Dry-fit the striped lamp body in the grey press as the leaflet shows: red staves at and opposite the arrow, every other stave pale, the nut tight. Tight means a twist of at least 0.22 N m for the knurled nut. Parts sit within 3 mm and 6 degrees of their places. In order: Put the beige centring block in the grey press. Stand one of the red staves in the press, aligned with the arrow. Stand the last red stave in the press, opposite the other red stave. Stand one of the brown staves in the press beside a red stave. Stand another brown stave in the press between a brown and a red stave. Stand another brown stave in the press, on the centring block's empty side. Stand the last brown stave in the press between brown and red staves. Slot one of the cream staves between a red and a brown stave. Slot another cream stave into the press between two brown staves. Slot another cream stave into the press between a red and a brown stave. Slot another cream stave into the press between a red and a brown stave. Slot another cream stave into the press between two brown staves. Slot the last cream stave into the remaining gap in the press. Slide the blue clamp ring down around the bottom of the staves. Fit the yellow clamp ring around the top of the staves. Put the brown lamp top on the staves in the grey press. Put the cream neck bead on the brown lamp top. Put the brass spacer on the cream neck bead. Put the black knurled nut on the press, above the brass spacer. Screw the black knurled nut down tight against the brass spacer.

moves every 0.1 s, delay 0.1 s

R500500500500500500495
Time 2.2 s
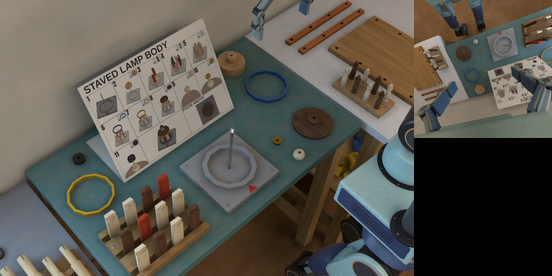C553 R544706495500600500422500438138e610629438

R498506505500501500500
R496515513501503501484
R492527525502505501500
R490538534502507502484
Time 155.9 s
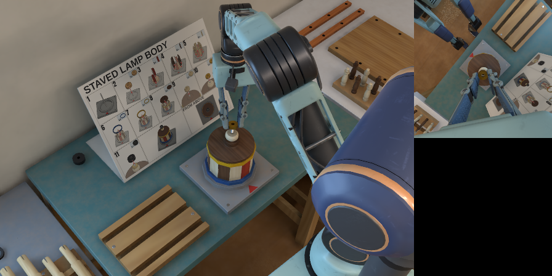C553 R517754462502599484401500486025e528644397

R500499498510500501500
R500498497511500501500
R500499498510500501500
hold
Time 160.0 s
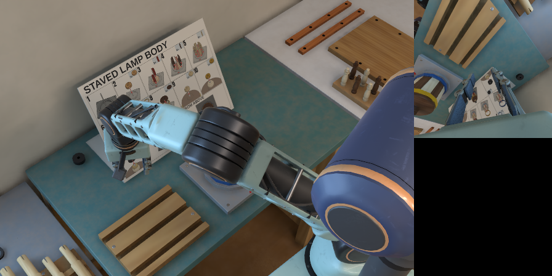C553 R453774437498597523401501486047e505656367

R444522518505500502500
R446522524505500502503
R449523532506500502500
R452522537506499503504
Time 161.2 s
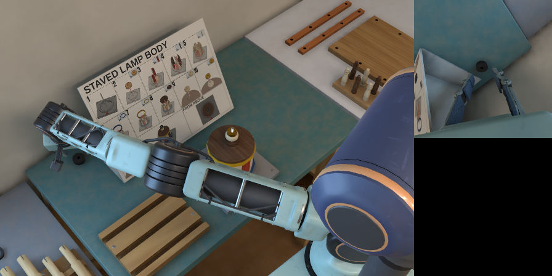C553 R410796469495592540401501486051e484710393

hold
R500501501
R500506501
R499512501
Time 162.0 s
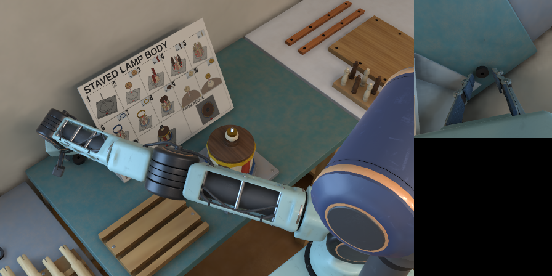C553 R410803469495592540401500486051e484714394

R500504500
hold
R500500500
R501499500500500500472
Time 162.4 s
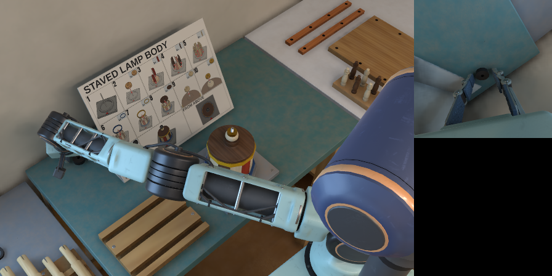C553 R410804469495592540401500486051e484715394

hold
R500500500
hold
hold
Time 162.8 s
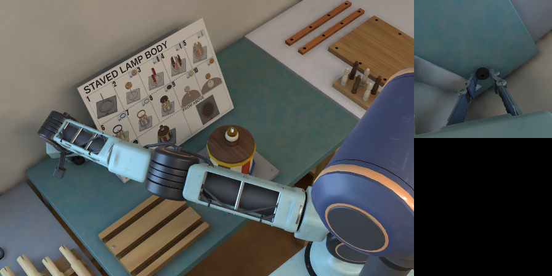C553 R410804469495592540401500486035e484715394

hold
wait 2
R501494495500497500500
R503487488500493500500e497472476
R507481478500487501500
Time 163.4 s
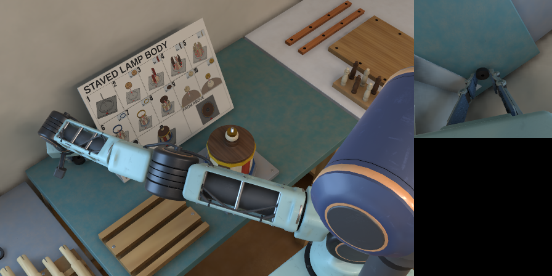C553 R411803468493592540401500483035e483709389

R513481471500483500500
R521480465500479499500
R529479463500476499500
R537478465500474499500
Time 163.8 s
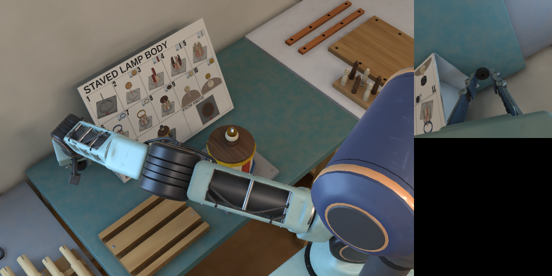C553 R416795457483591538408499460035e485689379

R542478470499474498500
R546477475499473498500
R548477480499473499500
R550477485498473499500
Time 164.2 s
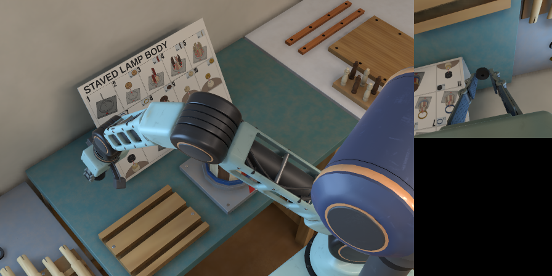C553 R433785443470591529431500427035e503660382

R550476489498473498500
R550476494499473499500e562471530
R550477497499473499500e557478521
R550477500499473499500e555483516
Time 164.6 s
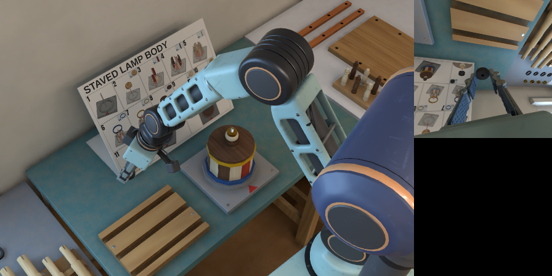C553 R455774437461591515466501406035e530643397

R552477504498473499500e551486511
R553477508498473500500e544490506
R552478512498473500500
R551479516499472499500
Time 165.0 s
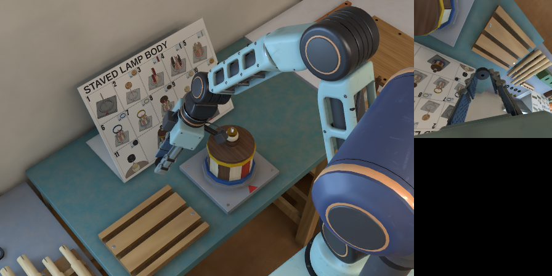C553 R480763439459591496512501401035e555636400

R550479521499472499500
R549480525499472499500
R549482529498472499500
R546486532498474500500
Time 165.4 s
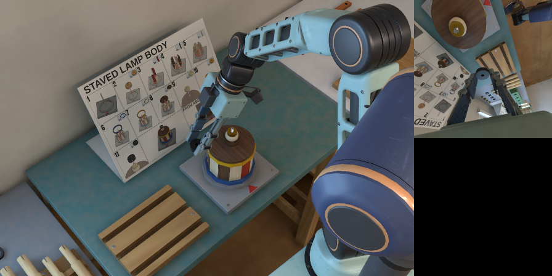C553 R500753448465591480552501415035e563636405

R541492532499476500500
R532499527499480499500
R520507518499486499500
R510509510500493499500
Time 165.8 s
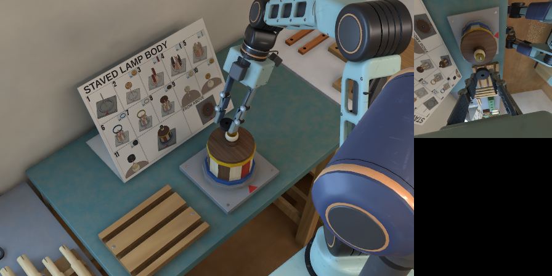C553 R516751460474591468577500437035e565642416

R504504504
hold
R500500500500500500500
hold
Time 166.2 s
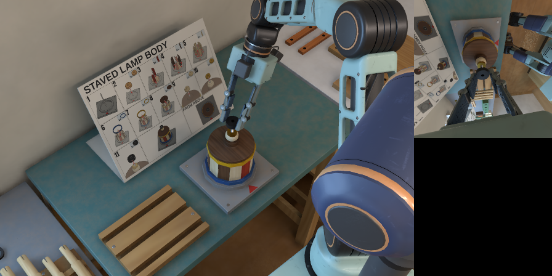C553 R517752462475591467580500440035e565643417

hold
R501503500
R501506500
R501508501
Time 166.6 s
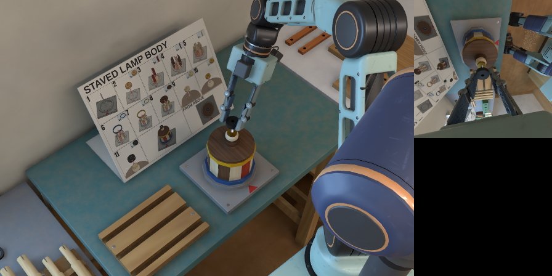C553 R517753462475591467580500440035e565643417

R500507501
R500506500
R500504500
hold
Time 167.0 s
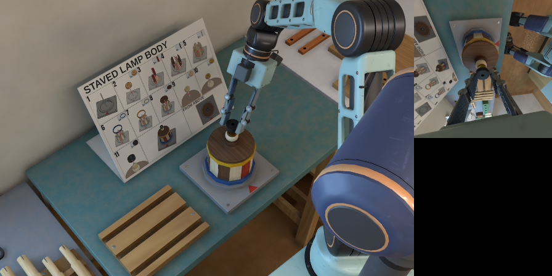C553 R517756462475591466580500440035e565644419

R500501501
hold
hold
R500500501500500500510
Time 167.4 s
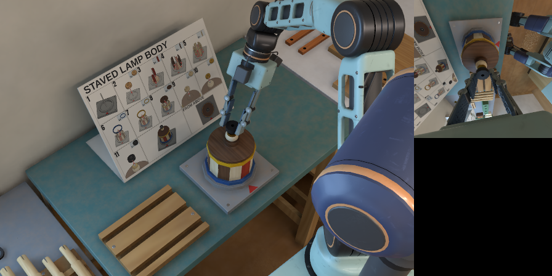C553 R517757462475591467580500440035e565644419

hold
hold
hold
hold
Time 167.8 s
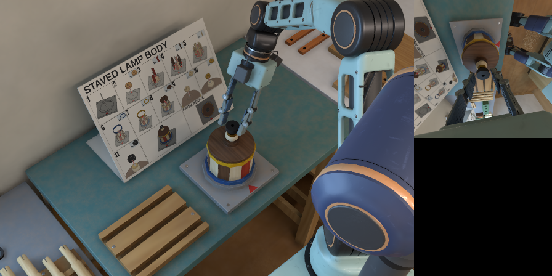C553 R517757462475591467580500440045e565644419

hold
R500500499508496495500
R499500498516491490500
R498500497523486486500
R500501499526483485500
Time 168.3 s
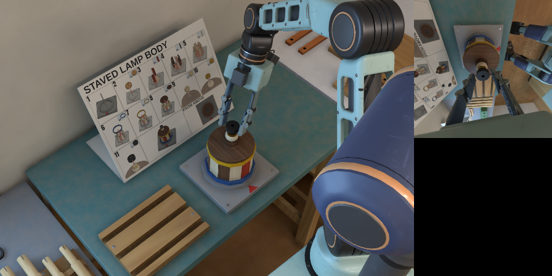C553 R517757461484596476584501445045e563641414

R500500500518485490500
R499500500507489496477
hold
hold
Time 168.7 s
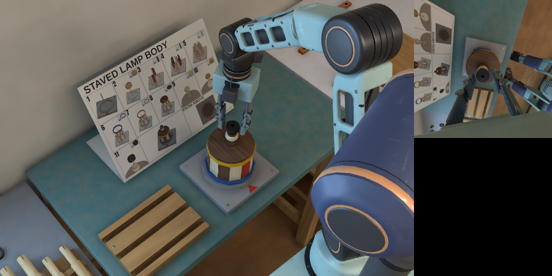C553 R517757461500600500593500465043e558636403

hold
hold
hold
R500500500500515501500
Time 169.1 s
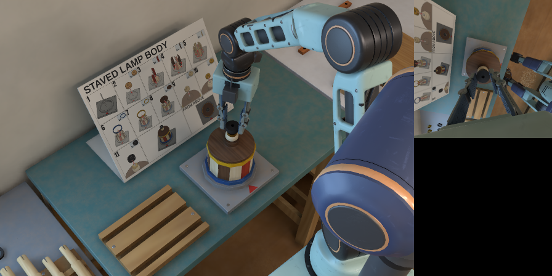C553 R517757461500600500594500465034e558636403

R500500500500533501500
R500500500500545500500
R500500500500550500500
R500500500500552500500
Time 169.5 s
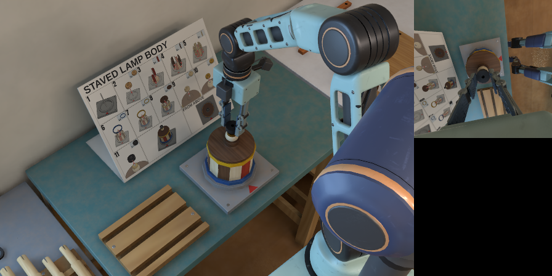C553 R517757461500600500557500418034e556636402

R500500500500554500500
R499500500500554500500
R499501500500553500500
R499501500500553500500
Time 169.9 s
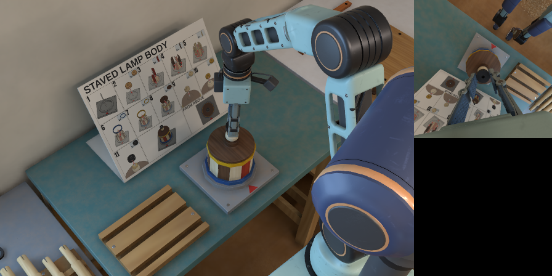C553 R517757461500600500489500401034e554636400

R499501500500553500500
R500501501500553500500
R500501501500553500500
R500501501500554500500
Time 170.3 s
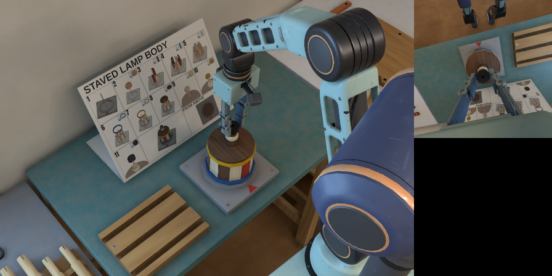C553 R517757461500600499421500439034e551636399

R500501501500553500500
R500501501500553500500
R500501501500553500500
R500501501500554500500
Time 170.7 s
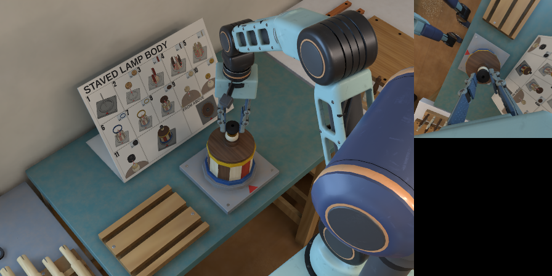C553 R517757461500600499403500525034e547636397

R500501501500554500500
R500501501500554499500
R500501501500554499500
R501501500501554499500
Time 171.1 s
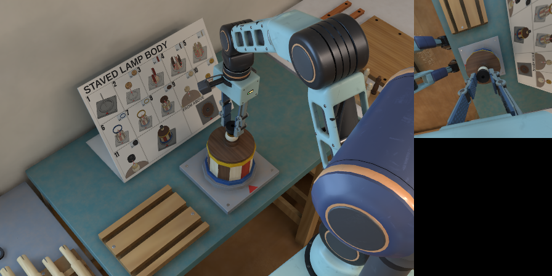C553 R517758461500600499451501587034e544637395

R501501500501554499500
R501501500500553500500
R501501500500553500500
R501501500500553500500
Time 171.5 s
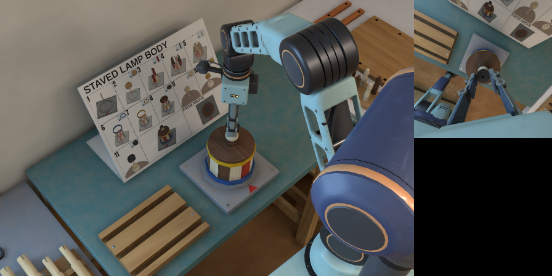C553 R517758461500600499520501598034e541637394

R501501500500552499500
R501501500500545499500
R500501500500534499500
R500501499500520500500
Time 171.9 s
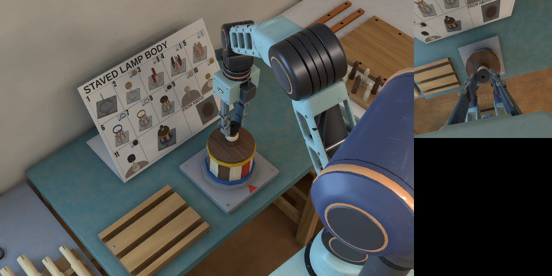C553 R517758461500600500583500556034e536638391

hold
hold
R500501499500484500511
R500501499500468500500
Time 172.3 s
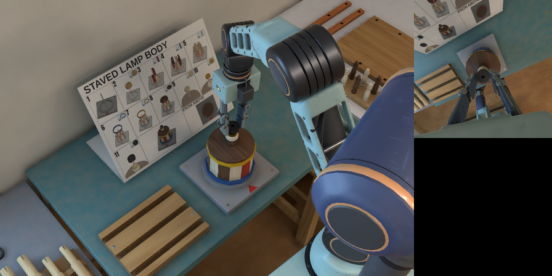C553 R517758461500600500585500553035e536638391

R500500500500457500500
R500500501500451500500
R500500501500448500500
R500499500500449500500
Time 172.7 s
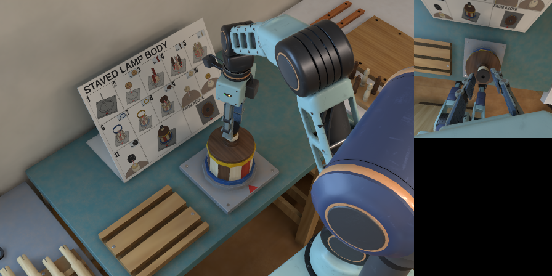C553 R517758461500600500533500594045e539637393

R500499500500449500500
R500500500500449500500
R500500500500449500500
R500500500500449500500
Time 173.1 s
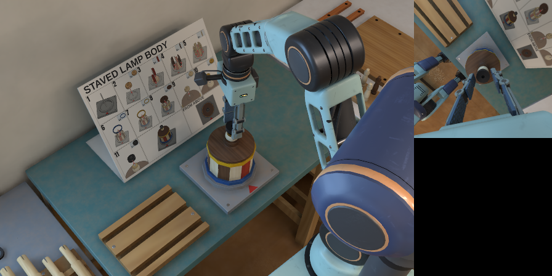C553 R517758461500600500457500591045e543637395

R500500500500449500500
R500500500500449500500
R500500500500449500500
R500500500500449500500
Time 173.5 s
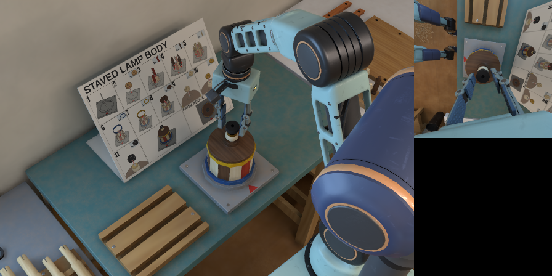C553 R517758461500600500406500535045e547636396

R500500500499449500500
R501500500499449500500
R500500500500448500500
R500500500500449500500
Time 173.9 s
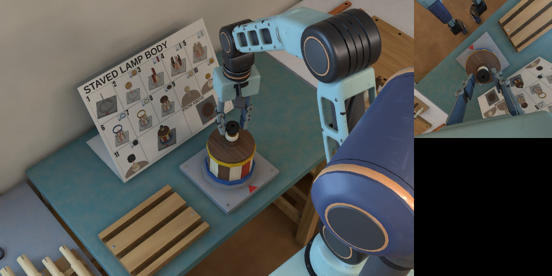C553 R517758461500600500413500451045e550636399

R500500500500449500500
R500500500500449500500
R500500500500449500500
R500500500500448500500
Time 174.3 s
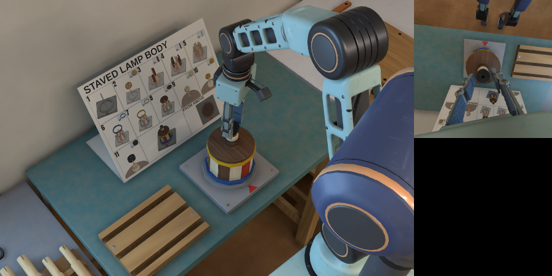C553 R517758461500600500472500404045e553636400

R500500501500448500500
R500500500500449500500
R500500500500450500500
R500500500500450500500
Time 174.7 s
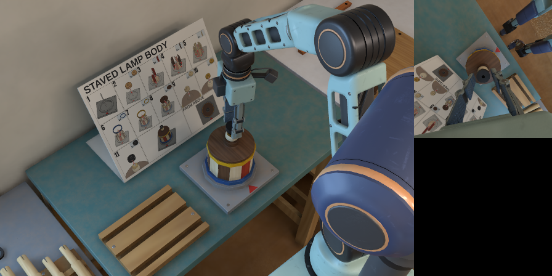C553 R517758461500600500539500408045e555636401

R500500500500448500500
R500500500500450500500
R501500500500458500500
R500500500500469500476
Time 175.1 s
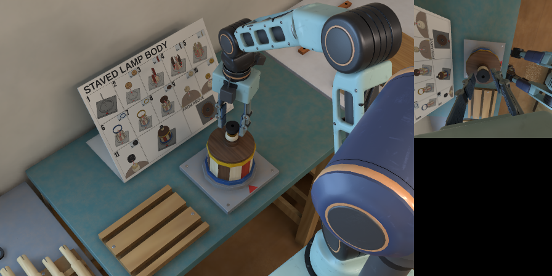C553 R517758461500600500594500466045e559636403

R500501500500496500500
R500500500500524500500
R500500500500541500500
R500500500500549500500
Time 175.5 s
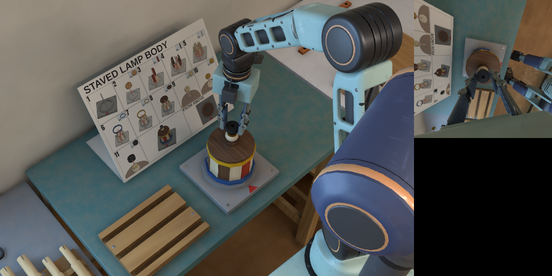C553 R517758461500600500589500454035e558636403

R500500500500552500500
R500500500500551500500
R500500500500551500500
R500500500500552500500
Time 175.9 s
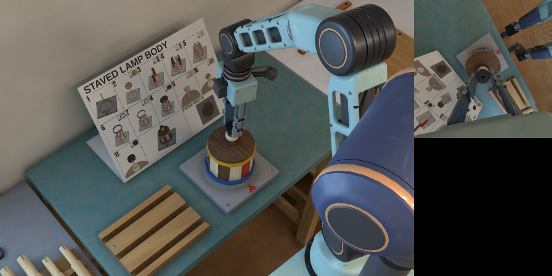C553 R517758461500600500531500405035e556636402

R500500500500551500500
R500500500500551500500
R500500500500551500500
R500500500500551500500
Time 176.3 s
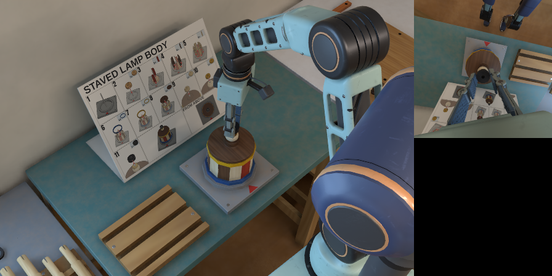C553 R517758461500600500455500410035e553636400

R500500501500552500500
R500500501500551500500
R500500501500551500500
R500500501500551500500
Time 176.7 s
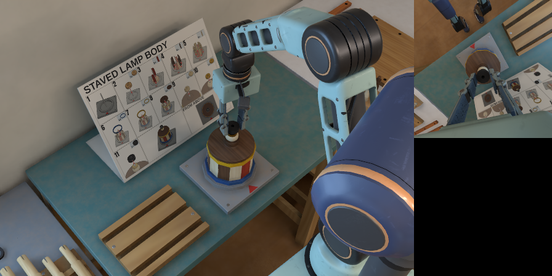C553 R517758461500600499406500467035e550636399

R500500501500552500500
R500500501500551500500
R500500501500551500500
R500500501500551499500
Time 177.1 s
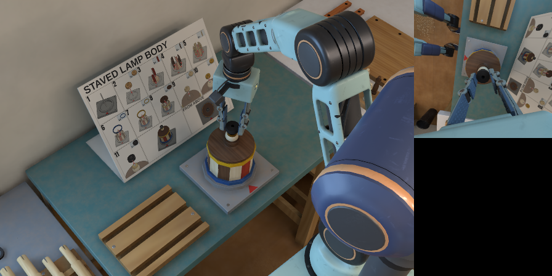C553 R517758461500600499414500551035e546636397

R500500500500552499500
R500500500500552499500
R501500500500551499500
R501500500500551500500
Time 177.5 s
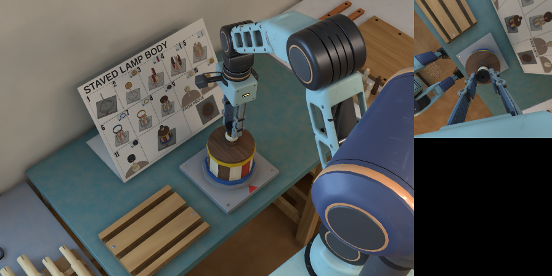C553 R517758461500600499466501594035e544637395

R501500500500550500500
R501500500500551499500
R500500500500552499500
R500500500500550500500e486504494
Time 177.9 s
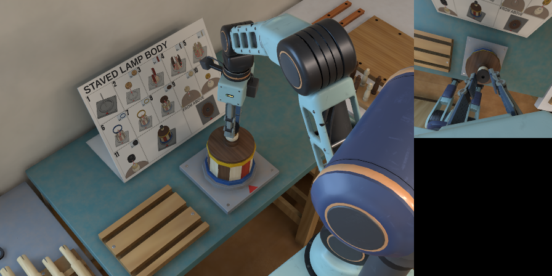C553 R517758461500600500551500586035e539638393

R500500500500543500500
R500500500500533499500
R500500500500519500500
hold
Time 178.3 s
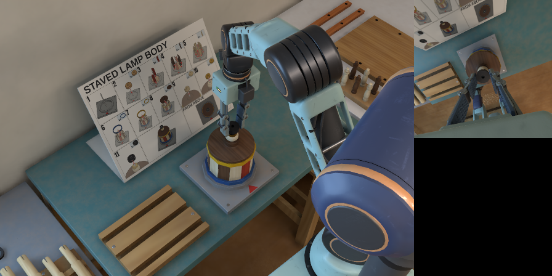C553 R517758461500600500585500553035e535639391

hold
R500500500500484500510
R500500500500468500500
R500500500500457500500
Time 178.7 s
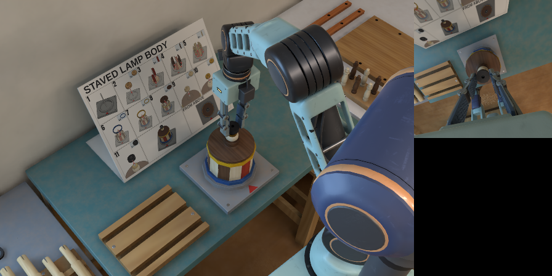C553 R517758461500600500577500564038e535639391

R500500500500452500500
R500500500500450500500
R500500500500449500500
R500500500500448500500
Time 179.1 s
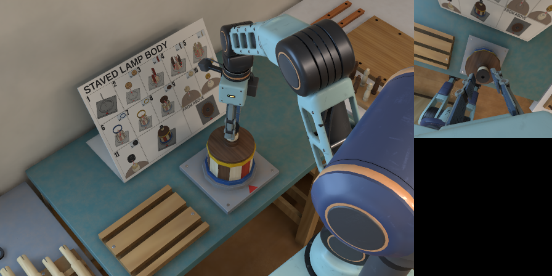C553 R517758461500600500515500599045e540638393

R500500500500448500500
R500500500500450500500
R500500500500449500500
R500500500500449500500
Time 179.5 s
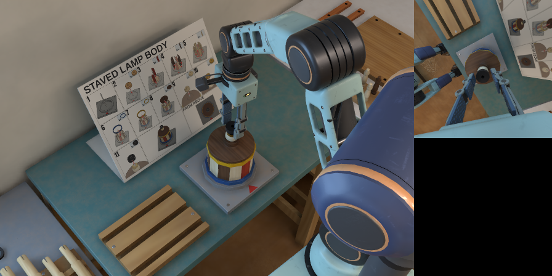C553 R517758461500600500433500575045e544637396

R501500500499449500500
R501500500499449500500
R500500500500449500500
R500500500500449500500
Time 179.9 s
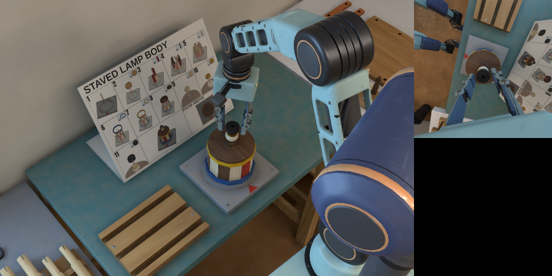C553 R517758461500600500401500516045e547636397

R500500499500449500500
R500500500500449500500
R500500500500449500500
R500500500500449500500
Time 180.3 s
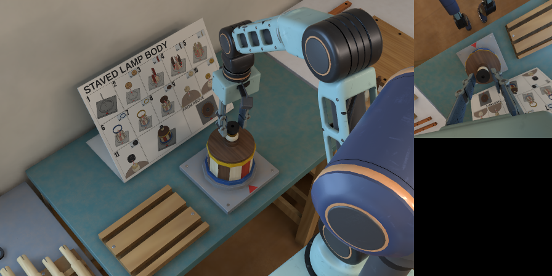C553 R517758461500600500418500442045e550636399

R500500500500449500500
R500500500500449500500
R500500500500449500500
R500500500500448500500
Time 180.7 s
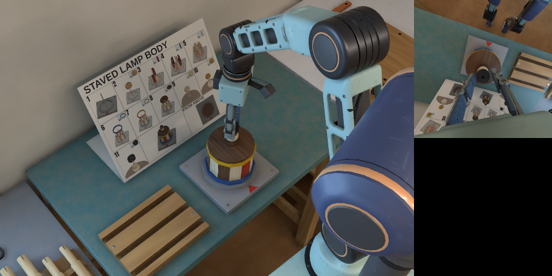C553 R517758461500600500482500402045e553636400

R500500500500449500500
R500500500500450500500
R500500500500450500500
R500500500500449500500
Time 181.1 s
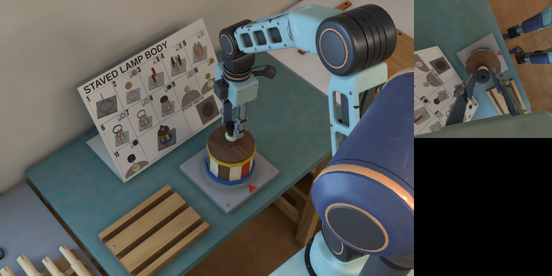C553 R517758461500600500556500417045e556636402

R500500500500450500500
R500500500500457500500
R500500500500469500477
R500500500500497500500
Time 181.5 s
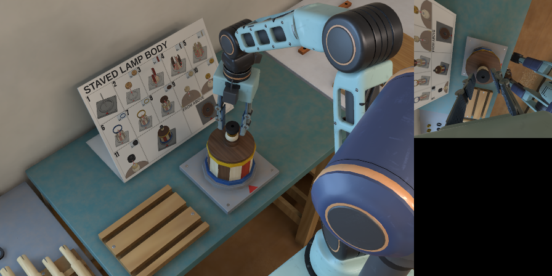C553 R517758461500600500596500472045e559636403

R500500500500524500500
R500500500500541500500
R500500500500549500500
R500500500500551500500
